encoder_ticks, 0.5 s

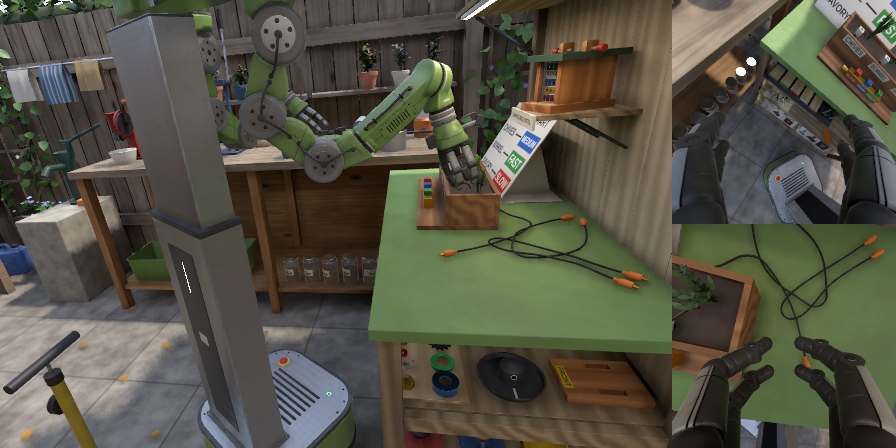R joints 43 -21 56 93 119 142 -149, 360 -489 169, 15 -27 -95, -69 -72 10, 24, tips 19 -20 147, 18 20 147, -18 20 147, -18 -20 147. L joints 21 -4 52 79 93 -143 125, 550 222 228, 37 -47 -80, -39 -86 32, 126, tips 18 74 147, 18 -74 147, -18 -74 147, -18 74 147. Torso joints 799. Base. Camera -488 -891 451, 65 66 -38, 68 -72 -9
2537,1804,2685,3105,3397,3667,358,24,19,-20,147,18,20,147,-18,20,147,-18,-20,147,2284,2002,2644,2950,3110,423,3474,126,18,74,147,18,-74,147,-18,-74,147,-18,74,147,799,0,0,2048

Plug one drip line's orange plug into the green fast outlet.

2704,1815,2637,2969,3535,3595,209,23,19,-20,147,18,20,147,-18,20,147,-18,-20,147,2283,2014,2619,2968,3115,417,3482,126,18,74,147,18,-74,147,-18,-74,147,-18,74,147,801,0,0,2048
